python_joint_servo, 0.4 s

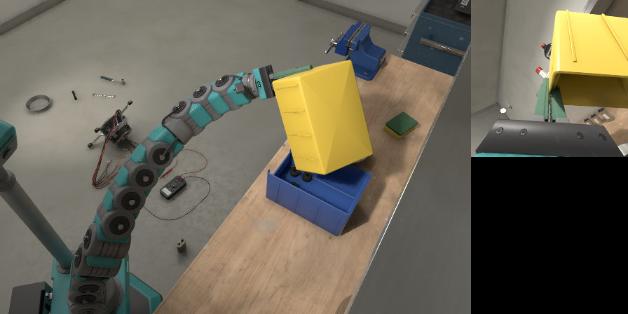R joints 1 11 -19 7 -83 19 -33, 749 177 1214, 75 -41 52, 17 -65 -74, 3. Torso joints 211. Camera 422 -513 1806, 13 61 -78, 98 -20 1
arm.servo_j([0.018, 0.200, -0.324, 0.115, -1.454, 0.331, -0.584])
arm.gripper.move(0.003)
torso.move(0.211)

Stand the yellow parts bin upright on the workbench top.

arm.servo_j([0.030, 0.193, -0.329, 0.122, -1.458, 0.325, -0.571])
arm.gripper.move(0.000)
